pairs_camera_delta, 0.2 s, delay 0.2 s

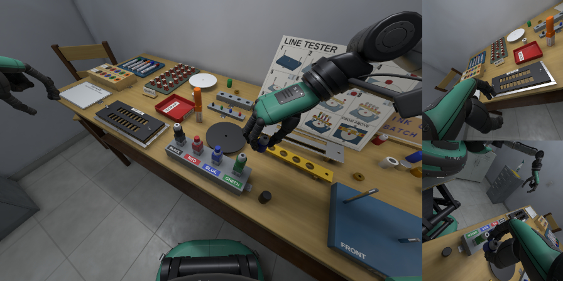R 121 6 328, -1 64 77, -100 3 -3, 19, tips 15 30 125, 23 64 126, 6 64 125, -10 43 55, -22 42 50. L -437 -99 363, 0 63 78, -16 77 -62, 47, tips 15 -16 124, 24 -77 125, 7 -78 126, -10 -40 66, -21 -39 60. Base. Camera 429, 1 -63 -78

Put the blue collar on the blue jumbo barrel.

R: position x=-87 y=-14 z=+16 rotation rx=+0.3 ry=-6.6 rz=-7.7 grip=-15 thumb thumb_x=+2 thumb_y=+14 thumb_z=-4 index index_x=-1 index_y=-8 index_z=-2 middle middle_x=+0 middle_y=-7 middle_z=-3 ring ring_x=+0 ring_y=+0 ring_z=+0 little little_x=+1 little_y=+0 little_z=+0 | L: position x=+0 y=+0 z=+0 rotation rx=+0.0 ry=+0.1 rz=+0.0 grip=+1 thumb thumb_x=+0 thumb_y=-1 thumb_z=-1 index index_x=+0 index_y=+0 index_z=+0 middle middle_x=+0 middle_y=+0 middle_z=+0 ring ring_x=+0 ring_y=+0 ring_z=+0 little little_x=+0 little_y=+0 little_z=+0 | base forward=+0 left=+0 turn_left=+0.0
